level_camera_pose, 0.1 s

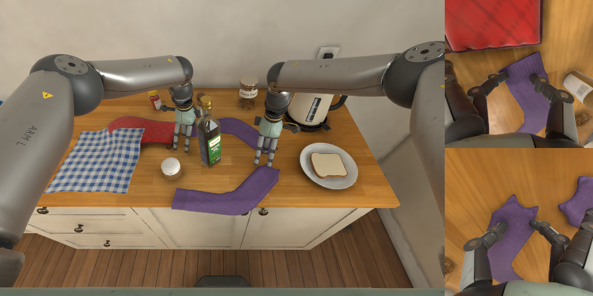R 168 618 497, 0 100 0, -26 0 -97, 36, tips 0 -28 145, 23 103 129, 0 26 146, -23 103 129. L -133 616 577, -1 99 16, 26 -15 95, 34, tips 0 28 145, 23 -103 129, 0 -24 145, -23 -103 129. Base. Head 0 52. Camera 1547, 0 79 61, 100 0 0
R542655374500600500474500403036t500500500i500500500m500500500r500500500 L467654394499599516526485595034t500500500i500500500m500500500r500500500 B500500500 E500500

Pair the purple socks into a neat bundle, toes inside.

R542655374500600500474500403032t500503500m500497500 L467655394499599516526485595033t500497500m500501501
